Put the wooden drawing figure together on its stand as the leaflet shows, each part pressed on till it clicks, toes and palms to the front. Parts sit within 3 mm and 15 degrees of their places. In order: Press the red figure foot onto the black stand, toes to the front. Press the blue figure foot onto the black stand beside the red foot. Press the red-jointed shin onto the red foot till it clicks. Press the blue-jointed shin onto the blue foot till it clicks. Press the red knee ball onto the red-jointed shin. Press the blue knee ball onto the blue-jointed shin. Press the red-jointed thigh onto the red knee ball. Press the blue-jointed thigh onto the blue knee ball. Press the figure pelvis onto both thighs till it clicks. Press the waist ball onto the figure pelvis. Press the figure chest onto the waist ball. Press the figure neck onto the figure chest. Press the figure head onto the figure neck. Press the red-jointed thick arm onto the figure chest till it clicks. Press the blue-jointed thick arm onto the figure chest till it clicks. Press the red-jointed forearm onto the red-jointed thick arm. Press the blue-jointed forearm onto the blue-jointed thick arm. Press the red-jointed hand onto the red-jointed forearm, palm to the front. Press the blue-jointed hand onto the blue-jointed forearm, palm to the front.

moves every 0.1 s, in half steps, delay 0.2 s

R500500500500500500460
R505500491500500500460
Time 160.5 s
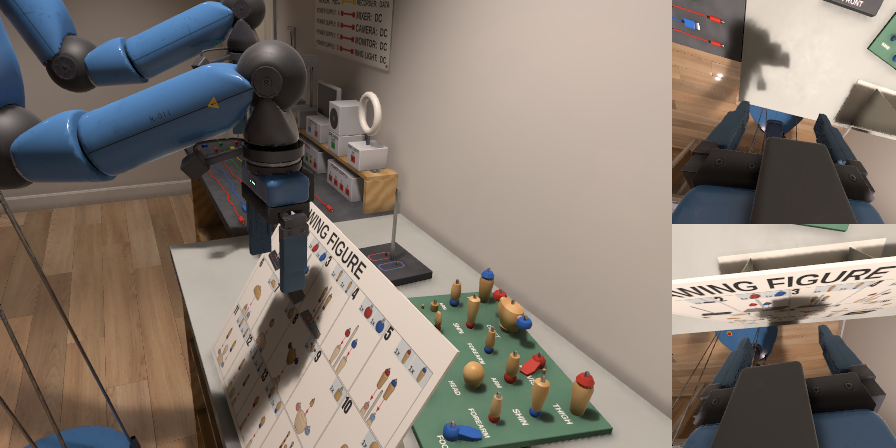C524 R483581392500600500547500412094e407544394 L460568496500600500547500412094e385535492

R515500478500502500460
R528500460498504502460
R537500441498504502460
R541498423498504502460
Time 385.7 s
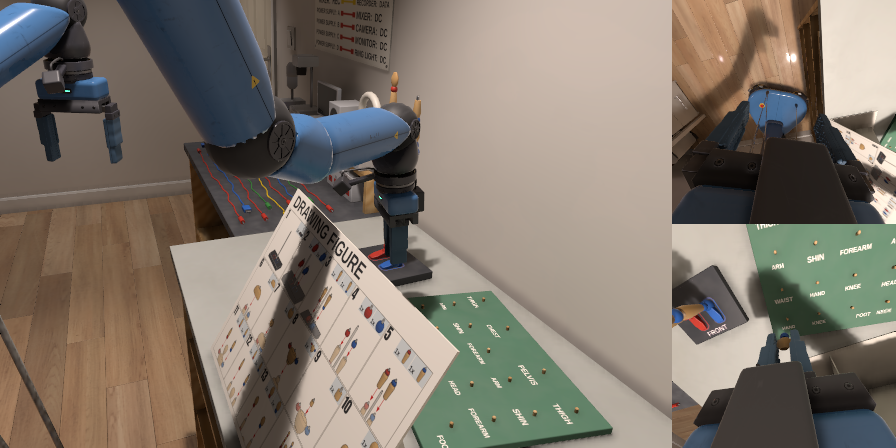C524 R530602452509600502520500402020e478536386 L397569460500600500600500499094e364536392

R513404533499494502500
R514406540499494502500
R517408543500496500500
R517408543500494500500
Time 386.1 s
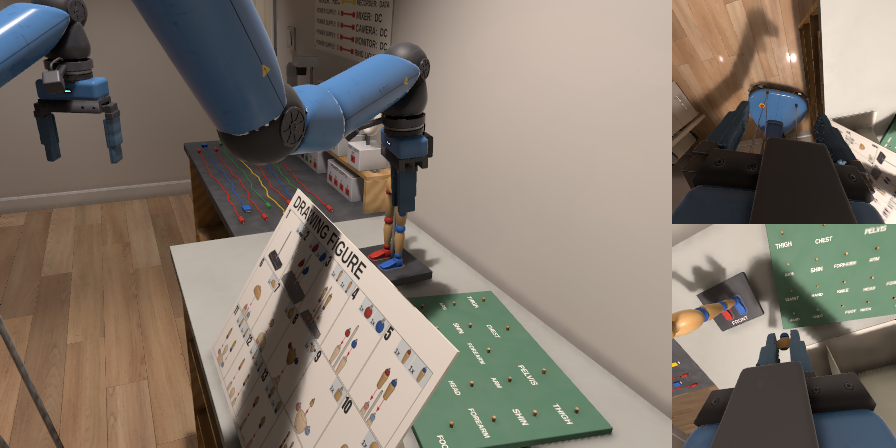C524 R533580459508600503524501403020e482532393 L397569461500600500600500499094e364536392

R516408545500494500500
R516410545500494500500
R517410543500494500500
R517408543500494500500
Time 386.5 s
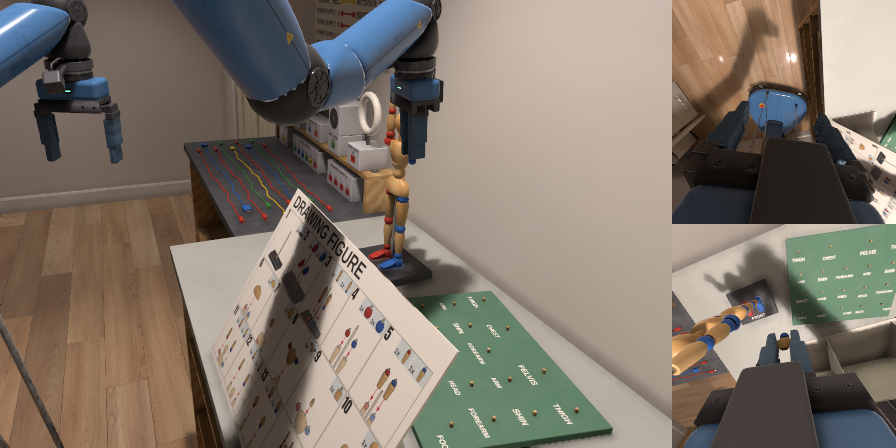C524 R537560469508600503528501404020e488522403 L397569461500600500600500499094e364536392

R515410543500494500500
R515414545500494500500
R511424543500492500500
R502454539500490500500
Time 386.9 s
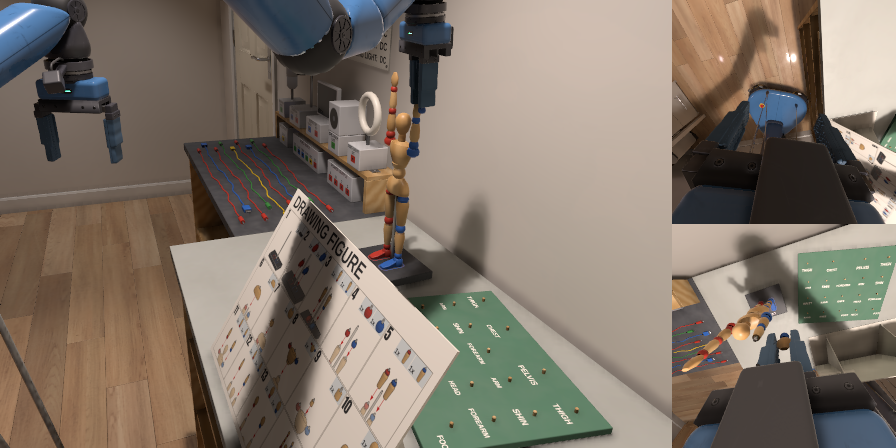C524 R540540479508600503532500405020e494508414 L397569461500600500600500499094e364536392

R494484532501488498500
R492502520501490498500
R494510509500494500500
R497510503
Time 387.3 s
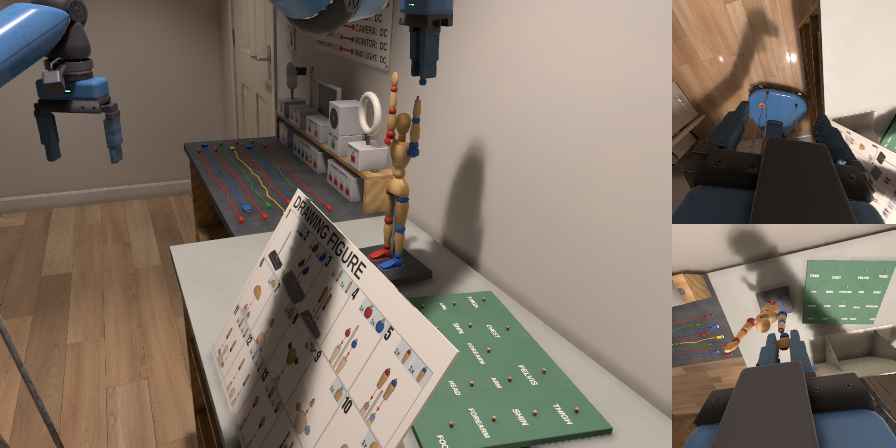C524 R540535486508600503540500408020e495501419 L397569461500600500600500499094e364536392

R497506501
hold
R498500499500498500500
hold
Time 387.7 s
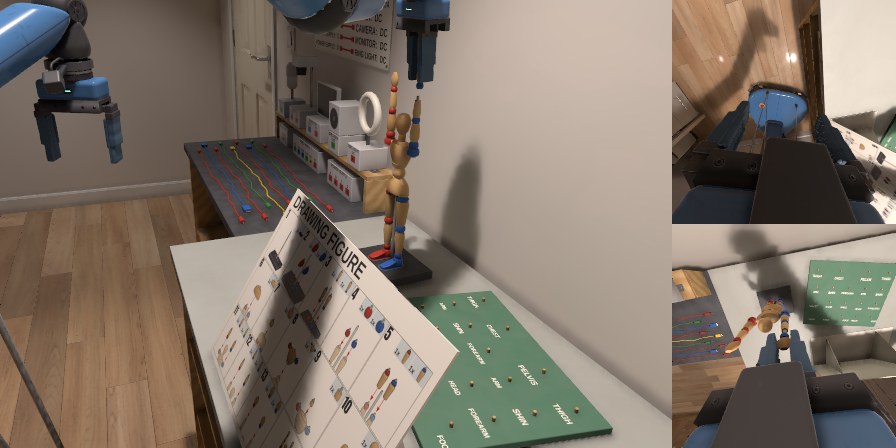C524 R539536486508600504541500409020e494501419 L397569461500600500600500499094e364536392

hold
hold
R501502498
R499508497
R499510497
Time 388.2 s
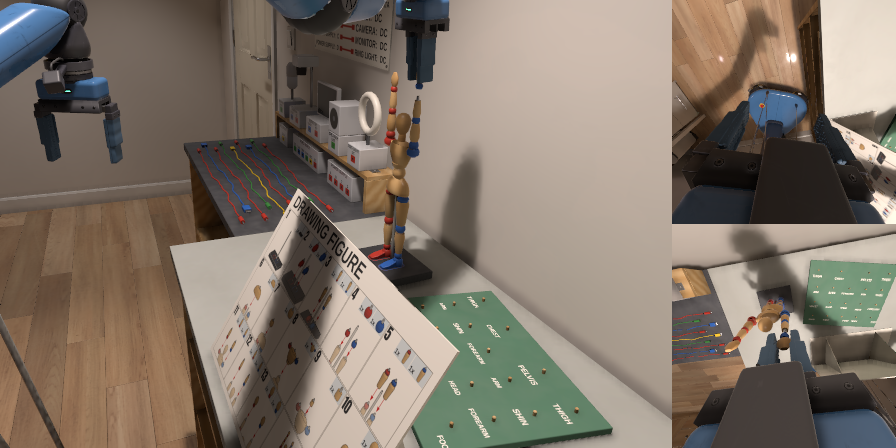C524 R539536486508600504541500409020e494501419 L397569461500600500600500499094e364536392

R498510499502500501500
R498508499
R500508500
R500508500
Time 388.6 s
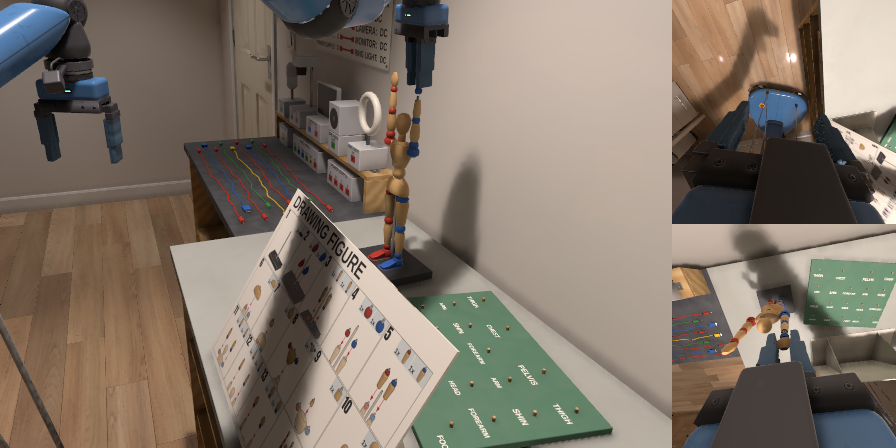C524 R539539486507600504541501409020e494503418 L397569461500600500600500499094e364536392

R500508500
R500508500
R500508500
R499508497
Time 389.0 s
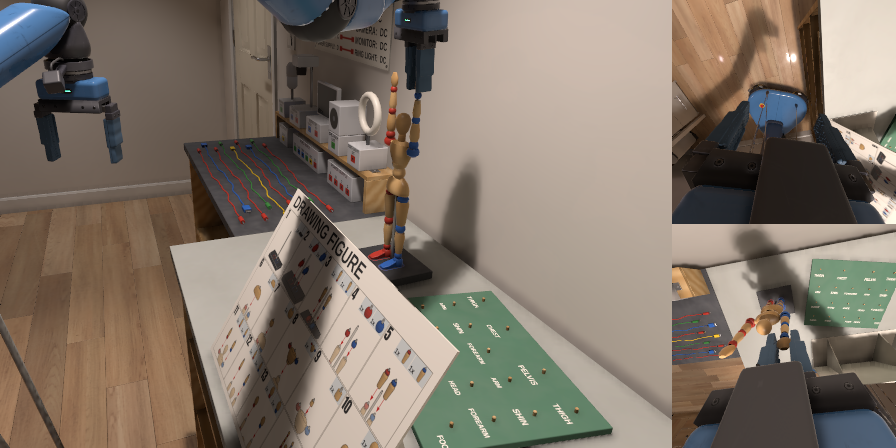C524 R539541486508600504541501409020e494503418 L397569461500600500600500499094e364536392

R499510497
R500514500
R499518502
R499518502
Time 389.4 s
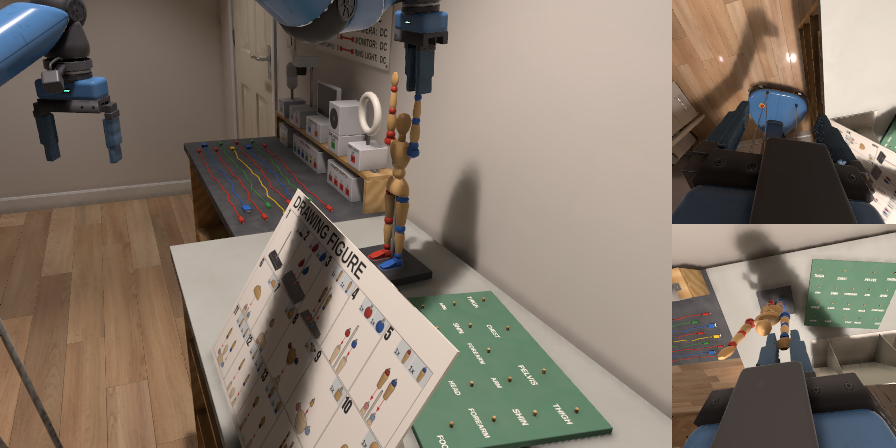C524 R539541486508600505541501409020e494503418 L397569460500600500600500499094e364536392

R501502503500500500500
R501502503499500502500
hold
hold
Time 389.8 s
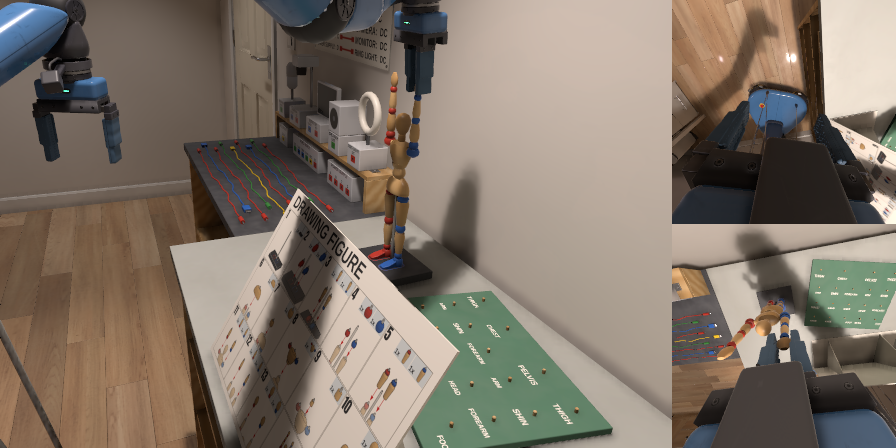C524 R539541486508600505541501409020e494503418 L397569460500600500600500499094e364536392

hold
hold
hold
R497500501498500499500
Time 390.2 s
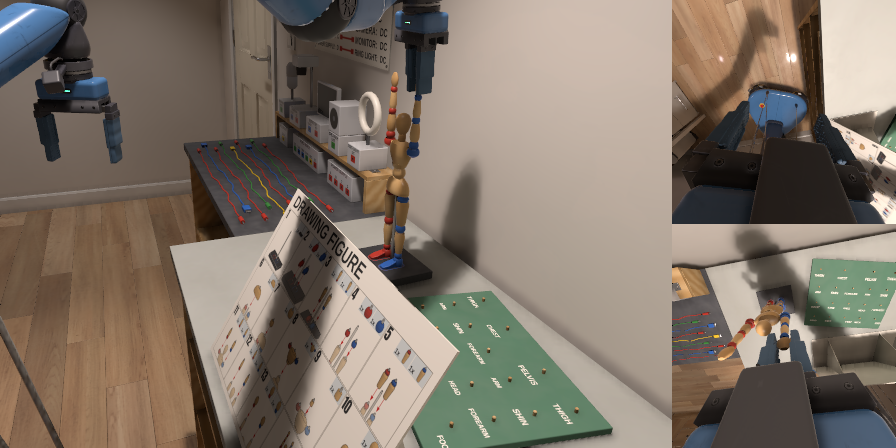C524 R539541486507600505541501409020e494503418 L397569460500600500600500499094e364536392

R498498499496500499511
hold
hold
hold
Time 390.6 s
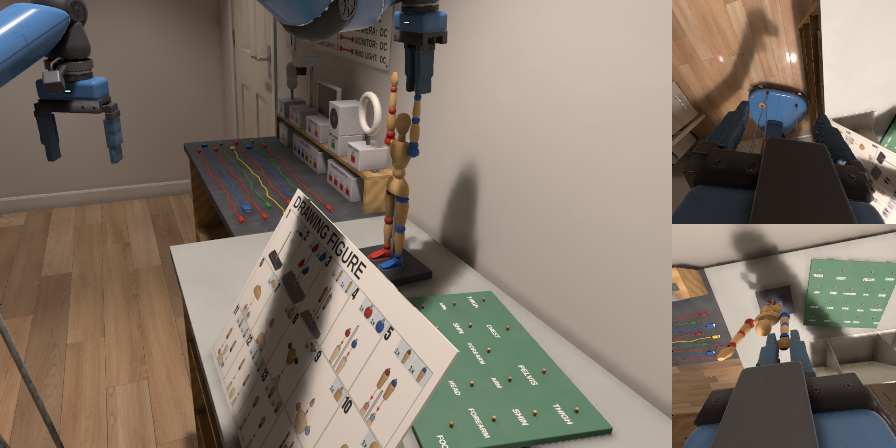C524 R539541486508600503541500409022e493503418 L397569461500600500600500499094e364536392

R500494500
R500482500
R503470497500500500540
R516456487502500494540
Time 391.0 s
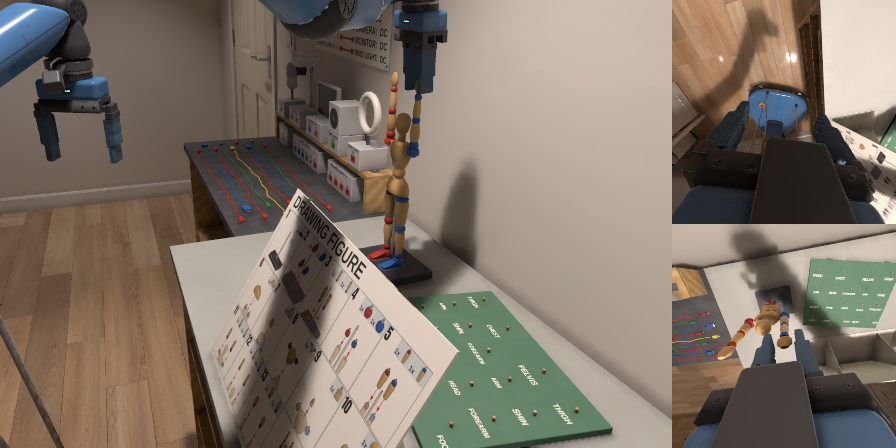C524 R539540486508600503541499409031e494502419 L397569461500600500600500499094e364536392

R535450471507500488540
R557462454510500480535
R573478441510500476500
R574490439510500476500
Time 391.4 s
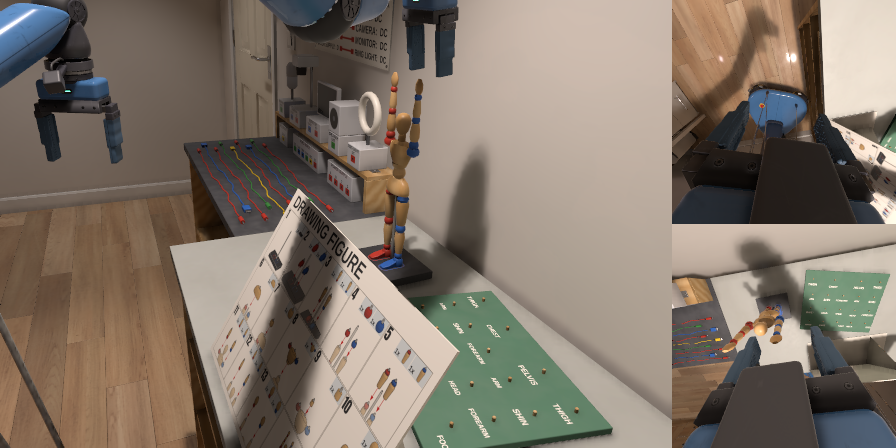C524 R546530480517598508541500409088e496505415 L397569461500600500600500499094e364536392

R567496445510500476500
R551500458507500481500
R535500471505500487500
R523500481504500491500
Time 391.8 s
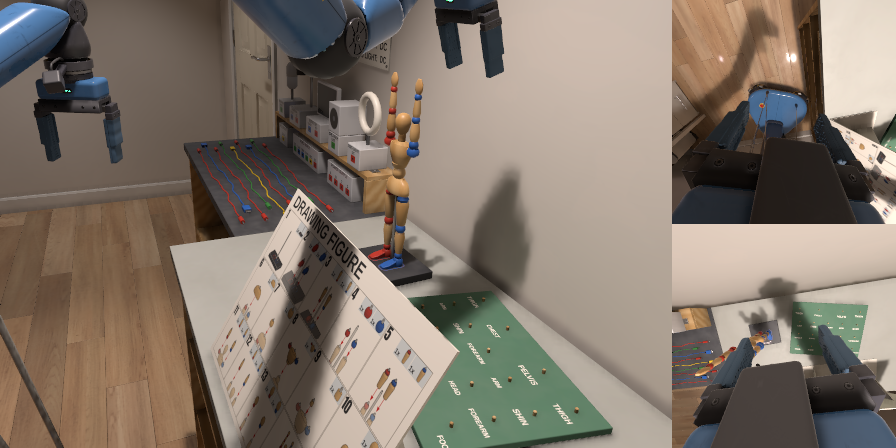C524 R561529468533593515541500409094e497514406 L397569460500600500600500499094e364536392

R515500489503500493500
R509500493
R507498494501500498500
R503498497
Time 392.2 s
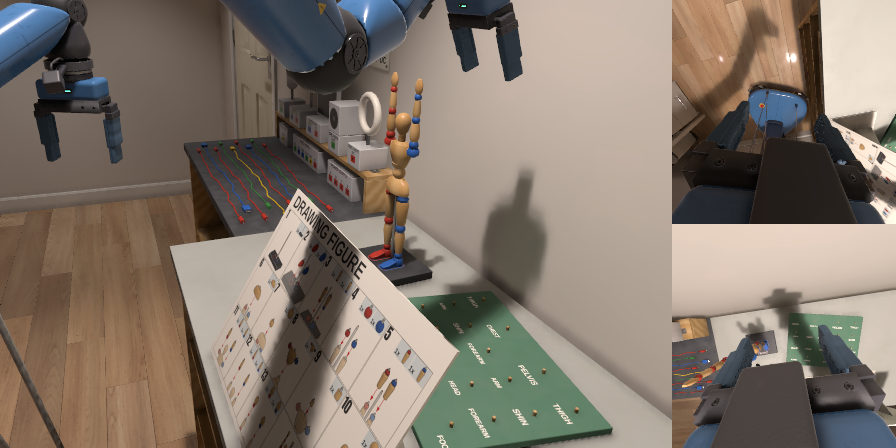C524 R564529465538591517541499409094e497516403 L397569461500600500600500499094e364536392

hold
hold
hold
hold
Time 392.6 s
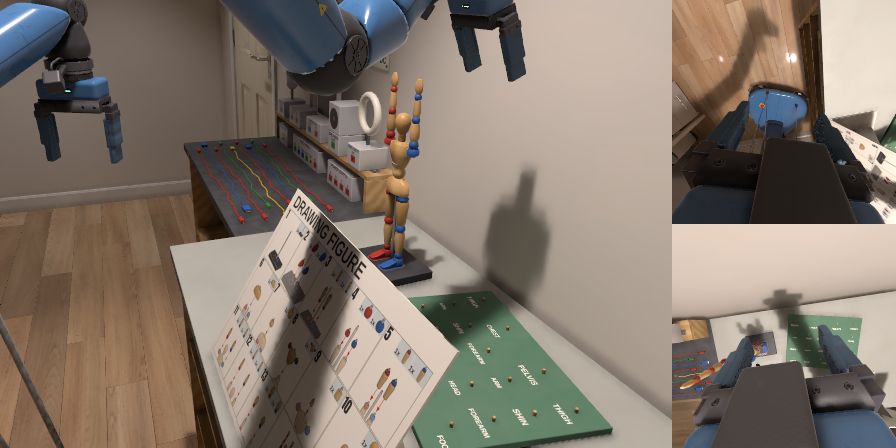C524 R565529465538591517541500409094e497516403 L397569461500600500600500499094e364536392

hold
hold
hold
hold
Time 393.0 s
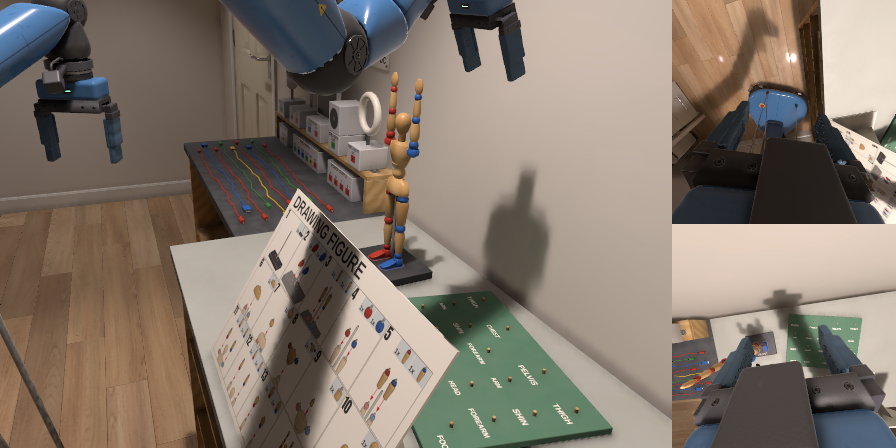C524 R565529465538591517541499409094e497516403 L397569461500600500600500499094e364536392

hold
hold
hold
hold
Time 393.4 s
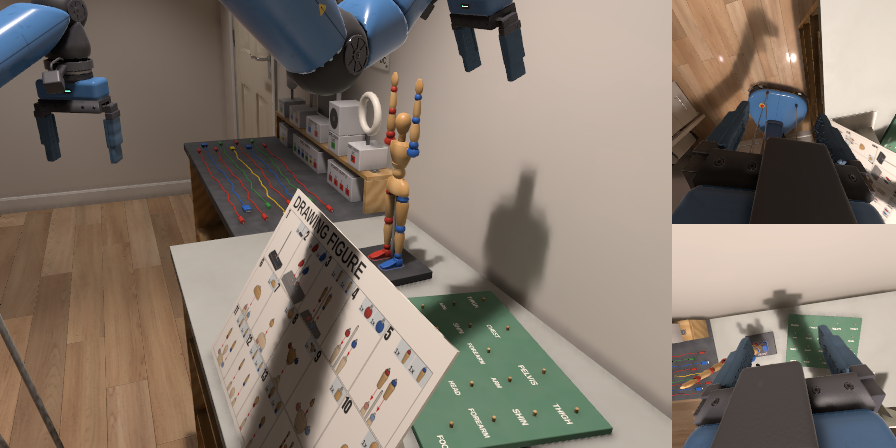C524 R565529465538591517541499409094e497516403 L397569461500600500600500499094e364536392

done
